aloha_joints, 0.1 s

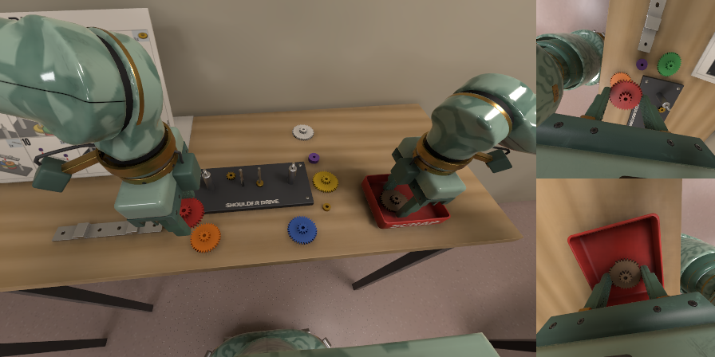R joints 92 71 -83 134 -131 109 118, 397 -284 18, 0 0 -100, -100 0 0, 52. L joints 130 34 -103 135 132 -92 34, 363 110 100, 1 0 -100, 100 1 1, 52. Torso joints 201. Base. Camera 201 -6 402, 57 -5 -82, -9 -100 0
[2.264, 0.597, -1.804, 2.348, 2.310, -1.598, 0.595, 0.47, 1.612, 1.235, -1.450, 2.331, -2.284, 1.895, 2.055, 0.47, 0.201, 0.000, 0.000, 0.000]

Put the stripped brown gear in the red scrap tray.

[2.264, 0.597, -1.804, 2.348, 2.310, -1.598, 0.595, 0.39, 1.615, 1.236, -1.448, 2.333, -2.282, 1.898, 2.054, 0.56, 0.201, 0.000, 0.000, 0.000]
